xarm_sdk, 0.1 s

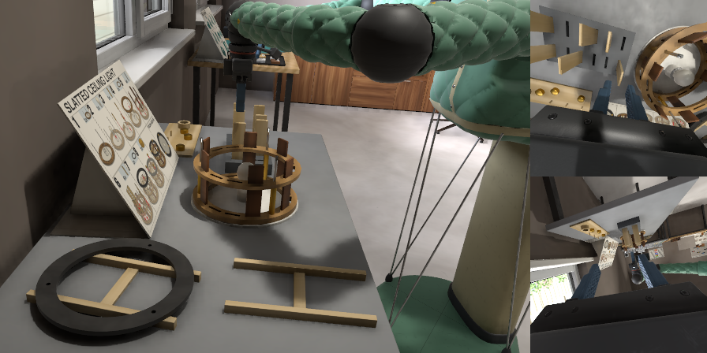R 703 -525 974, 15 89 -42, -99 17 1, 66. L 743 64 941, -1 1 -100, 1 100 1, 26. Camera 792 1214 1259, -10 -91 -41, -99 8 8
right.set_servo_cartesian([702.7, -524.6, 973.7, 179.0, 65.0, -100.7])
right.set_gripper_position(513)
left.set_servo_cartesian([743.3, 64.1, 940.9, 179.4, -0.6, 179.2])
left.set_gripper_position(200)

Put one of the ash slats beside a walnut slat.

right.set_servo_cartesian([701.5, -523.9, 973.0, 179.0, 64.9, -100.7])
left.set_servo_cartesian([743.0, 63.9, 928.5, 179.5, -0.4, 179.2])
